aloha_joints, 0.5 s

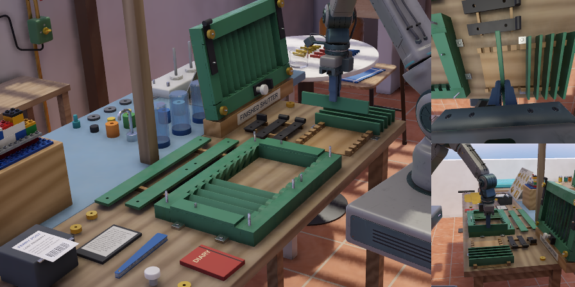R joints 11 37 -25 97 23 54 -56, 523 -242 910, -2 9 -100, 17 -98 -9, 7. Torso joints 498. Base. Camera -575 1304 1608, 66 -64 -40, -72 -69 -6
[0.198, 0.651, -0.435, 1.691, 0.403, 0.948, -0.985, 0.06, 0.498, 0.000, 0.000, 0.000]

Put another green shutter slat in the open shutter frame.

[0.156, 0.593, -0.282, 1.810, 0.577, 1.086, -0.945, 0.00, 0.498, 0.000, 0.000, 0.000]
